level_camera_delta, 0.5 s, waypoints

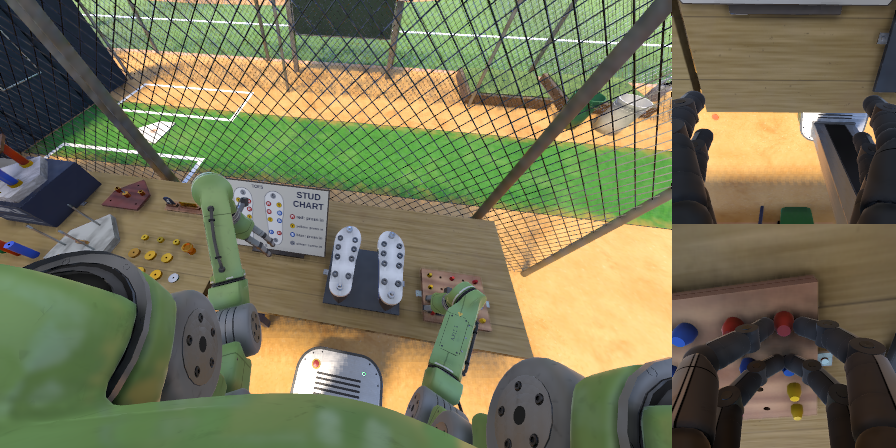R 370 873 219, 5 99 16, -97 0 26, 14, tips 18 -15 147, 18 16 146, -18 7 147, -18 -7 147. L -281 628 349, 0 100 0, 98 0 -18, 126, tips 18 74 147, 18 -74 147, -18 -74 147, -18 74 147. Base. Camera 914, 0 82 57, 100 0 0

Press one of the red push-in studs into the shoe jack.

R500500500500500500486t500505499i500494498m500495497r500505497 L500500500500500500500 B500500500
